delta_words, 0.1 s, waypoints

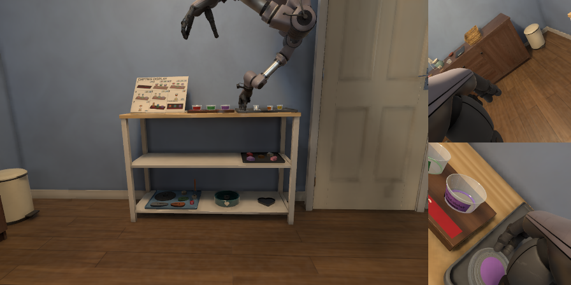R 197 86 1563, 1 100 2, -20 -2 98, 52, tips 15 12 125, 23 77 125, 5 82 125, -12 42 56, -28 40 51. L -46 -228 924, 0 100 0, 100 0 -2, 96, tips 15 12 123, 26 -105 124, 5 -106 125, -16 -106 122, -40 -102 103. Base. Camera 913, 0 20 98, 100 2 0

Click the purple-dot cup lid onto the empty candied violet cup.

R left 5 up 23 away 2 tipaway 0 close 14t501512499i500495499m500495499r500500500l500500501 L right 0 B500500500
